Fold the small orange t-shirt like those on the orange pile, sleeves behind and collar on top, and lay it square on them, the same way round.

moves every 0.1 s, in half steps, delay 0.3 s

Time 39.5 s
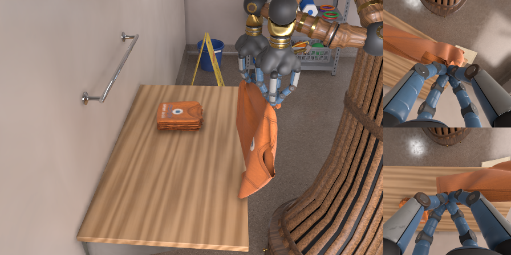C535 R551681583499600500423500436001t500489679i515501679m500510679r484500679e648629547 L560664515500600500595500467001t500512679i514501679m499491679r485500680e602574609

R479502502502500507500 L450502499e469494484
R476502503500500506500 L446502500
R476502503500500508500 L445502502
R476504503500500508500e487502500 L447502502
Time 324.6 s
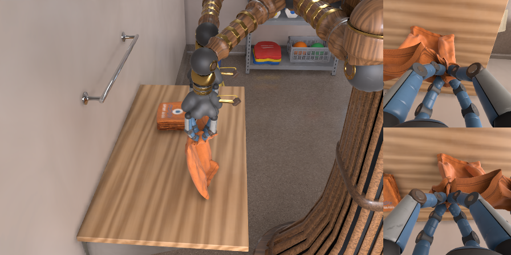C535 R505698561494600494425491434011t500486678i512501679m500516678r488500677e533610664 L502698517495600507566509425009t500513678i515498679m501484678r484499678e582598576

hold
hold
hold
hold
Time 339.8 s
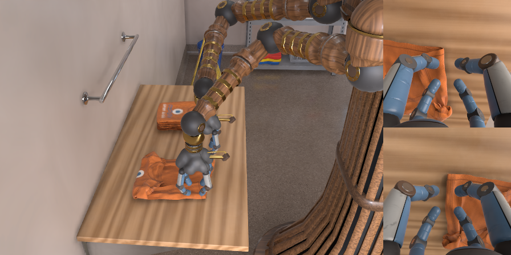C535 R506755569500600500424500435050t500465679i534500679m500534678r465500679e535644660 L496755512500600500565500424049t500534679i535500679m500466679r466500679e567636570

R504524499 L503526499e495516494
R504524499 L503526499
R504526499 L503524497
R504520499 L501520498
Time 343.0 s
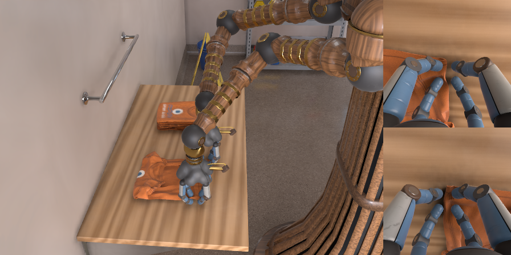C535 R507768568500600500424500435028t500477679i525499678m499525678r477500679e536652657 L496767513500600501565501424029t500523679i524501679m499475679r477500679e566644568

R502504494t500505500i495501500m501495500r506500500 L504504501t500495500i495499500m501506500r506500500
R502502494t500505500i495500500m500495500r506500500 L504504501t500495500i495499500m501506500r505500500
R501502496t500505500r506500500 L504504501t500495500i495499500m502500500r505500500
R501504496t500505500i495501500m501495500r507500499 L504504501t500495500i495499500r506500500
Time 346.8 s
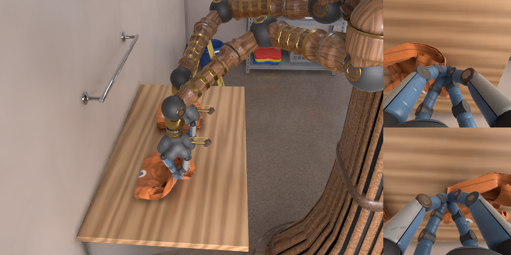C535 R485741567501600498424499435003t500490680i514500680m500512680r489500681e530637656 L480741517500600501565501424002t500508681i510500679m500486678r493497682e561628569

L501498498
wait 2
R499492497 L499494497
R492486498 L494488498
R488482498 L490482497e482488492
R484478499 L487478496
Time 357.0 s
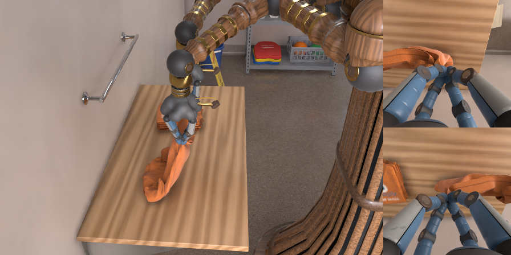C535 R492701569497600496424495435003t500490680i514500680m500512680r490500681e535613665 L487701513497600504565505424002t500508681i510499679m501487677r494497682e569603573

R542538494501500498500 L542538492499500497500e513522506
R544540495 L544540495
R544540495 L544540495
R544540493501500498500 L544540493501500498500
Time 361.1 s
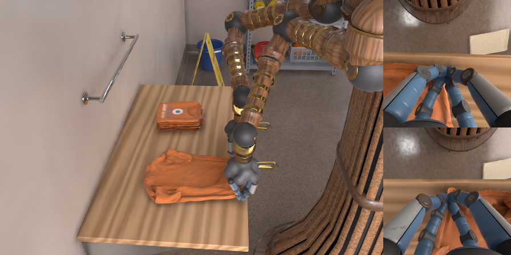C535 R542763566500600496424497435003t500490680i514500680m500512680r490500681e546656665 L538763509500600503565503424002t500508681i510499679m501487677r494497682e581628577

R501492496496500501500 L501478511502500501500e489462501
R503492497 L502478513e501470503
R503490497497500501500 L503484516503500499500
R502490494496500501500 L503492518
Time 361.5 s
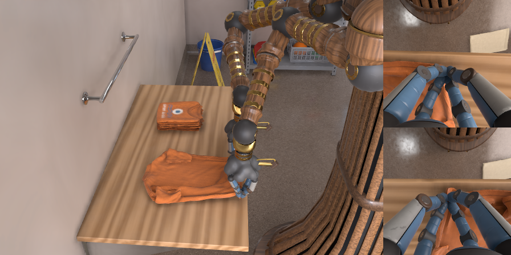C535 R542762565500600495424497435003t500490680i514500680m500512680r490500681e546656666 L538759511500600504565503424002t500508681i510499679m501487677r494497682e580622577

R500492494 L500496521502500501500e496480499
R502492494496500501500 L501498523504500501500e488472498
R502490494496500501500 L502500526
R501490496496500501500 L504502526503500499500
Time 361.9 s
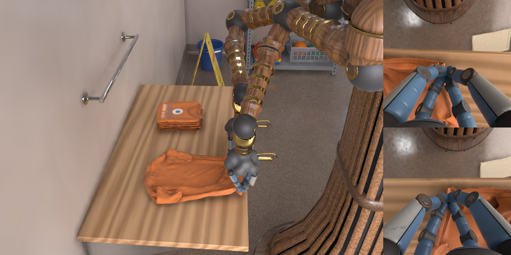C535 R542760565499600492424495435003t500490680i514500680m500512680r490500681e547655667 L538756515500600505565504424002t500508681i510499679m501487677r494497682e580617577

R501492498496500501500 L505500525503500499500
R501494496 L505502523504500499500
R500494494498500499500 L505506518
R500494494498500499500 L503512516e496500499
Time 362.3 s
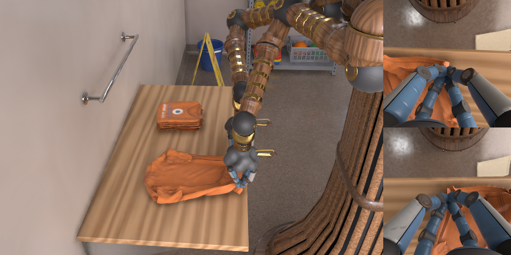C535 R542758564499599489424492436003t500490680i513500680m500512680r490500681e549655669 L538757521500600507565505424002t500508681i510499679m501487677r494497682e581614577

R499496496 L502516513e490494499
R499496496497498501500m501466474 L502520513e486496498
L505522510e490508497
L505520506e498514499
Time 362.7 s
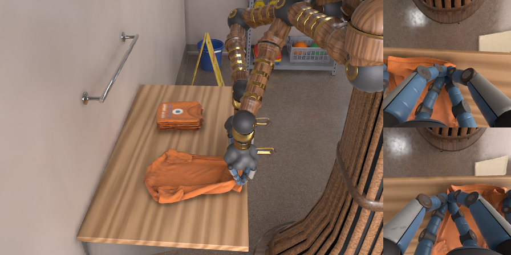C535 R542757563499599488424491436001t500491680i513501679m499511679r492501680e549654669 L538759526501600509565506424002t500508681i510499679m501487677r494497682e580613577

L503516505e498512499
R501496496 L501510503e496508499
R501498496 Le494502498
hold
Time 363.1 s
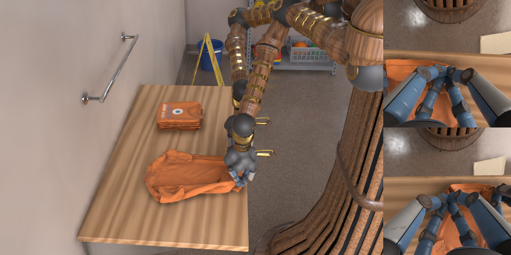C535 R541757563499599486424490435001t500491680i513501679m499511679r491501680e550654670 L539763528501600509565506424002t500508681i510499679m501487677r494497682e580616577

L503498499
hold
hold
hold
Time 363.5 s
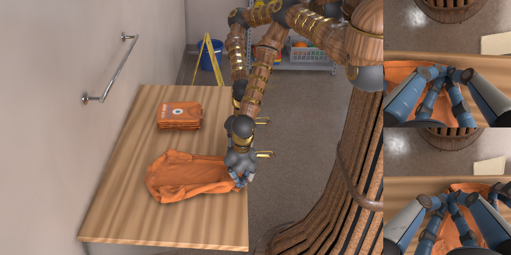C535 R541757563499599487424490435001t500491680i513501679m499511679r491501680e549654670 L539764528501600509565506424002t500508681i510499679m501487677r494497682e579616577

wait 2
R502500501 L502498494
R503502503 L501496490
R505504506503500499500 L502496486497500501500
R504506508504500499500 L502494482
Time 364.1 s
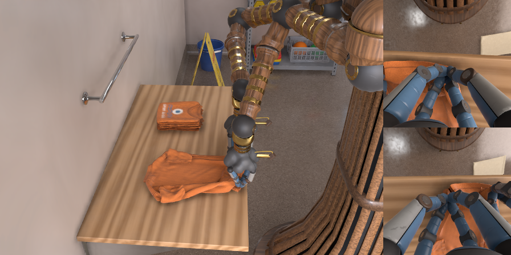C535 R541757563499599487424490435001t500491680i513501679m499511679r491501680e550654670 L539764528501600509565506424002t500508681i510499679m502487677r494497682e579616577

R503508509 L503494478498500499500e502508501
R505508510504500499500 L503496476498500499500e508514502
R507508511506502500500 L503498478e504514501
R507510511506500500500 L501498477497500501500
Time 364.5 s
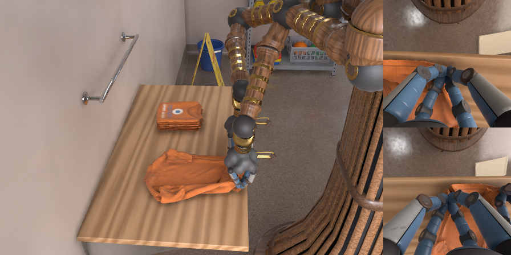C535 R542759565499599489424492435001t500491680i513501679m499511679r491501680e550654670 L539763524501600507565505424002t500508681i510499679m502487677r494497682e580617577

R505510510504500499500 L501498477
R505510512504500499500 L503498476
R505510512 L503500476498500499500
R505510512504500501500e499494502 L503502478
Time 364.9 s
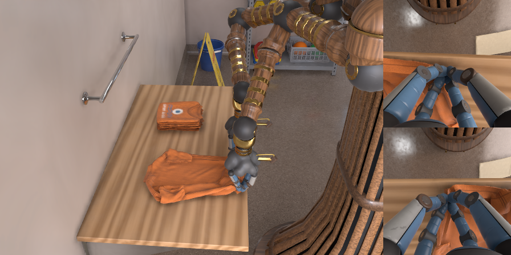C535 R543761568500600492424495435001t500491680i513501679m499511679r491501680e550654670 L539763520500600506565504424002t500508681i510499679m502487677r494497682e581620577

R507510513 L503504478e499522497
R505510510504500499500 L503506478497500501500e509528499
R505508510 L503508478e508524500
R505508510 L502506482
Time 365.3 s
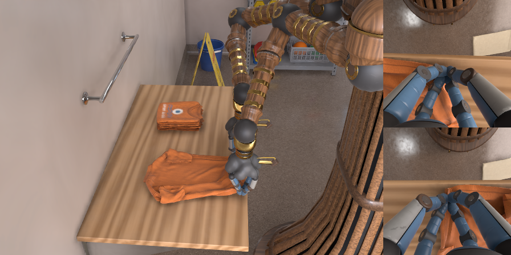C535 R544763571500600494424496435001t500491680i513501679m499511679r491501680e550654670 L539763515501600505565503424002t500508681i510499679m502487677r494497682e580623577

R504508508502500501500 L503506484
R503504503 L501504490
R504502501 L502502494
hold
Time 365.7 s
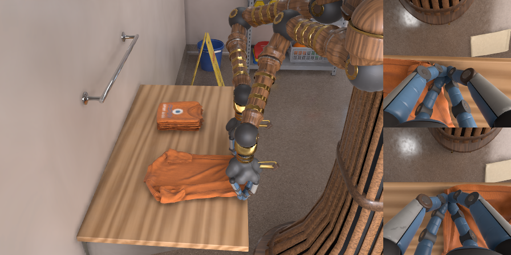C535 R544766573500600496424498435001t500491680i513501679m499511679r491501680e551654671 L540765511500600503565502424002t500508681i510499679m502487677r494497682e581628576

hold
hold
R501498498 Lr542503471
L501498496t500478485i471501479m498525482r534503477
L500498494t500498494i494501493m498506493r511503491
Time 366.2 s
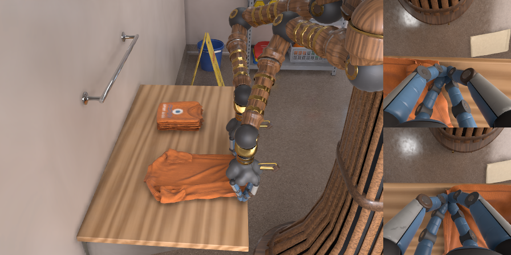C535 R544766574500600496424498435001t500491680i513501679m499511679r491501680e551654671 L540765511500600503565503424002t500508681i510499679m502487677r494497682e581628576

L500500492t500517498i518500499m498485500r481503497
Lt500522500i519500500m498478503r473502499
L502500494t500518501i523500502e504510499
L502498492t500512500i514500502r483500500e514514502
L502498492i507500501e510512501
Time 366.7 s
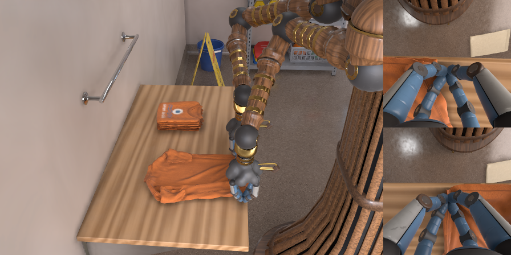C535 R544766574500600496424498435001t500491680i513501679m499511679r491501680e551654671 L539765510500600503565503424036t500527679i525500677m500472678r477500680e581629576

L502498494m500499500
L502496494
L502492494
L502486494
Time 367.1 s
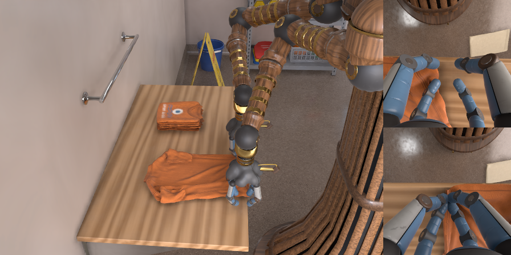C535 R544766574500600496424498435001t500491680i513501679m499511679r491501680e551654671 L539765509500600503565503424050t500535679i534500679m500466679r466500679e583631576

L501482496
L501476498e480468498
L501472498e477458499
L503466499e489460501
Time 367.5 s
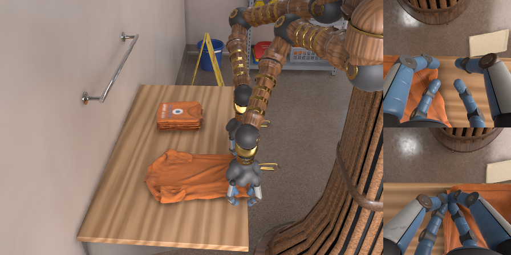C535 R544766574500600496424498435001t500491680i513501679m499511679r491501680e551654671 L539762508500600503565503424050t500535679i534500679m500466679r466500679e583630577

L502466501
L502478501
L503492499
hold
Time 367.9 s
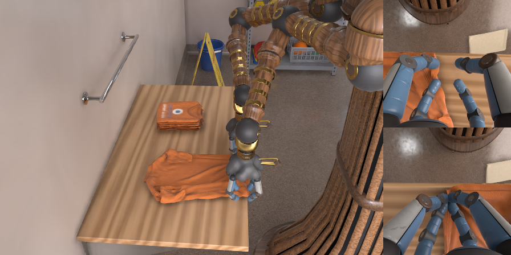C535 R544766574500600496424498435001t500491680i513501679m499511679r491501680e551654671 L539756509500600504565503424050t500535679i534500679m500466679r466500679e580622577

hold
hold
L479484502e496490501
L456470507498500499500e499486502
L446466512e503488503
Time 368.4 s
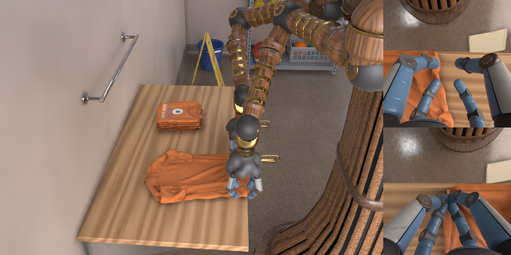C535 R544766574500600496424498435001t500491680i513501679m499511679r491501680e551654671 L539755509500600503565502424050t500535679i534500679m500466679r466500679e581621577

L446468512497500501500e494480500
L447470515497500501500e484472497
L449474515
L448478517497500501500
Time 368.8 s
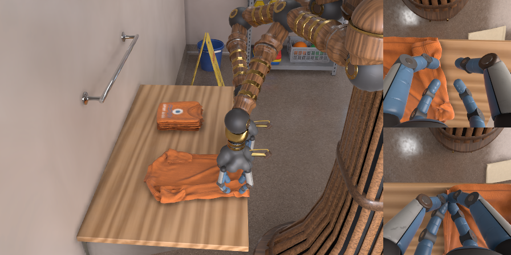C535 R544766574500600496424498435001t500491680i513501679m499511679r491501680e551654671 L528748511500600502565501424050t500535679i534500679m500466679r466500679e580618577

L450484518
L449488522497500501500
L450492524e483494495
L449492528497500501500e478492491
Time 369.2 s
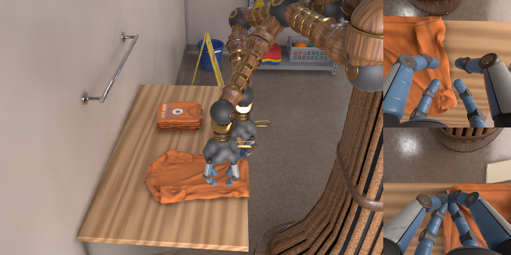C535 R544766574500600496424498435001t500491680i513501679m499511679r491501680e551654671 L515743516500600500565500424050t500535679i534500679m500466679r466500679e576613576

L448494532
L447494536497500501500
L448492538
L452494539e485504495
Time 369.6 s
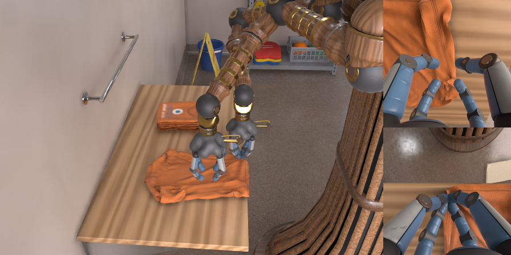C535 R544766574500600496424498435001t500491680i513501679m499511679r491501680e551655671 L503742523500600498565498424050t500535679i534500679m500466679r466500679e573612575

L453496542497500501500e487502496
L455498543e490512497
L462498542e492516498
L465496544499500502500e490510497
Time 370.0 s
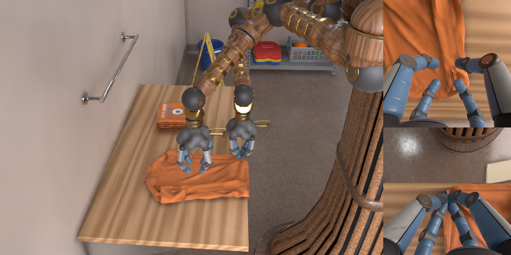C535 R544766574500600496424498435001t500491680i513501679m499511679r491501680e551654671 L494741531500600496565497424050t500535679i534500679m500466679r466500679e570612574

L469498545497500501500
L473502546497500501500
L477508547497500501500
L481516548497500501500
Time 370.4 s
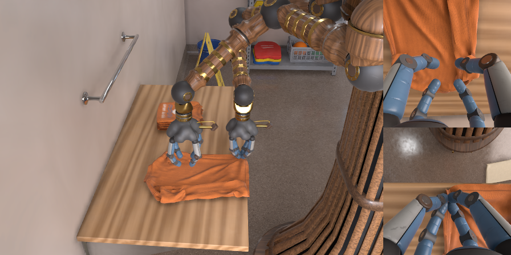C535 R544766574500600496424498435001t500491680i513501679m499511679r491501680e551654671 L484741542500600494565495424050t500535679i534500679m500466679r466500679e569615573

L482520551497500501500e495530496
L484522550e491530495
L488524544499500502500e491532495
L492522537497500501500e497528495
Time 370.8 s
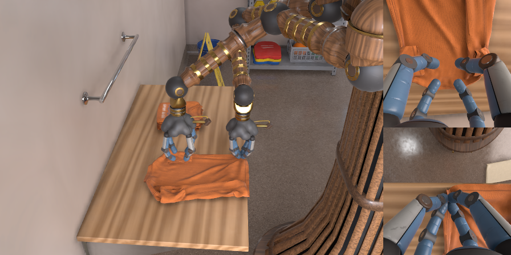C535 R544766574500600496424498435001t500491680i513501679m499511679r491501680e551654671 L480745553500600491565493424050t500535679i534500679m500466679r466500679e569621573

L496516532
L499512525
L500510515
L500504506
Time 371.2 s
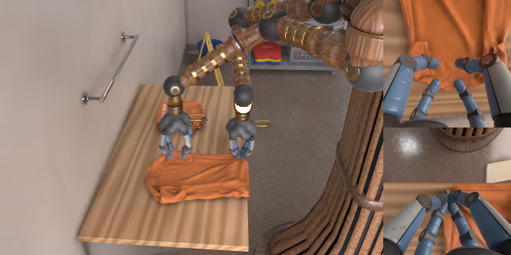C535 R544766574500600496424498435001t500491680i513501679m499511679r491501680e551654671 L478750561500599489565492425050t500535679i534500679m500466679r466500679e569626572

hold
L503498499
L503496499499500502500
hold
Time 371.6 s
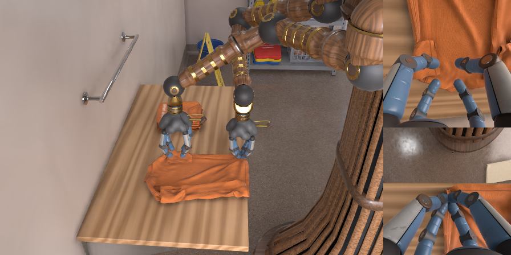C535 R544766574500600496424498435001t500491680i513501679m499511679r491501680e551654671 L477751563499599490565492424050t500535679i534500679m500466679r466500679e569628572

hold
L503506499
L502512501
L503520503
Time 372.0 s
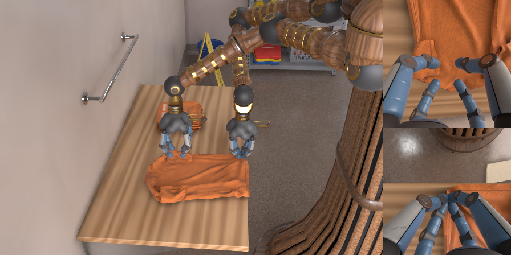C535 R544766574500600496424498435001t500491680i513501679m499511679r491501680e551654671 L478751563499599489565493425050t500535679i534500679m500466679r466500679e569628572

L503524503
L505528504
L503528503e488520492
L504528501
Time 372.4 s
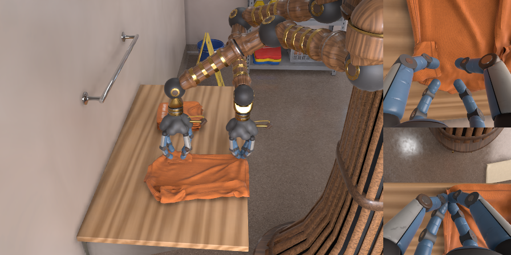C535 R544766574500600496424498435001t500491680i513501679m499511679r491501680e551654671 L478756564499599489565492424050t500535679i534500679m500466679r466500679e569631572

L505528504
L505528504
L503526503
L504520501
